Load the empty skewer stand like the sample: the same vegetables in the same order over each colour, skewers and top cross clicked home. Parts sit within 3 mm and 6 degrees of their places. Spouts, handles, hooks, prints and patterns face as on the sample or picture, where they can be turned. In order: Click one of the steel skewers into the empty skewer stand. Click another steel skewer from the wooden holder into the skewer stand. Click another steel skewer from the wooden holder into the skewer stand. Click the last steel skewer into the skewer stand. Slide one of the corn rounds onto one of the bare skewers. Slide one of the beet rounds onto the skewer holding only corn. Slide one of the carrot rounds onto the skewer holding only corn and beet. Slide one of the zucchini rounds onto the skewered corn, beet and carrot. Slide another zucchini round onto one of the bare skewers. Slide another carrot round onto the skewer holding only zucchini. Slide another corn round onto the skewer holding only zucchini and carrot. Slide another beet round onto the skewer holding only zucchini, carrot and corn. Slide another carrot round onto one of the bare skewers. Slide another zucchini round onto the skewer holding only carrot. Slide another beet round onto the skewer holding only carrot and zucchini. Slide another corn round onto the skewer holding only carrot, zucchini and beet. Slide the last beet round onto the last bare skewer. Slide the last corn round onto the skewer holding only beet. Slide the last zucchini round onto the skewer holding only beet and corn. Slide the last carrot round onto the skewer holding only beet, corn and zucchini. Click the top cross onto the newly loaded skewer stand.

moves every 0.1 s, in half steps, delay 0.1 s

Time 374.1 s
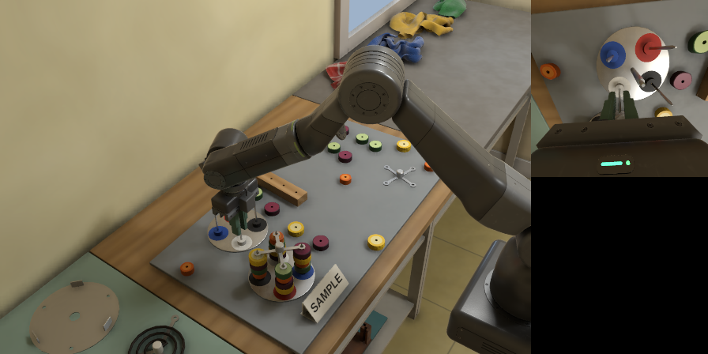C539 R465729481500600500560500580023e532615447

hold
hold
R502482501
R502464501
R504436502
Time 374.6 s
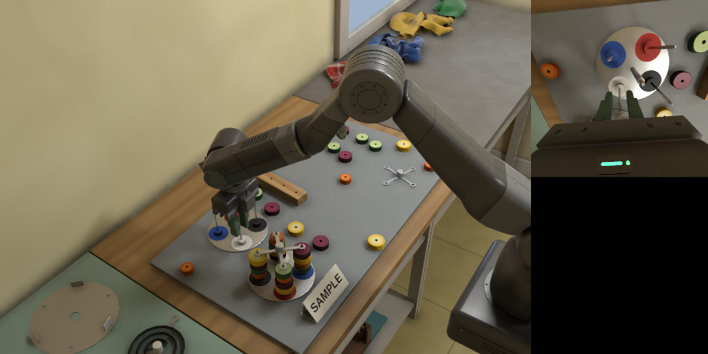C539 R465728481500600500560500580024e532615447

R510418502500500500526
R534424507
R563446515
R584476522
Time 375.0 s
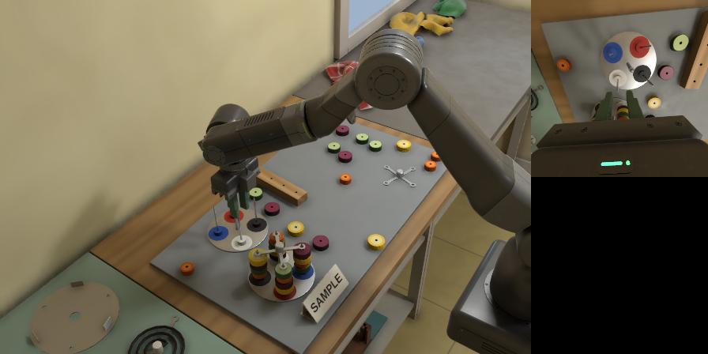C539 R468713482500600500560500580024e540607446

R594502524
R591528520
R583546519
R565564516
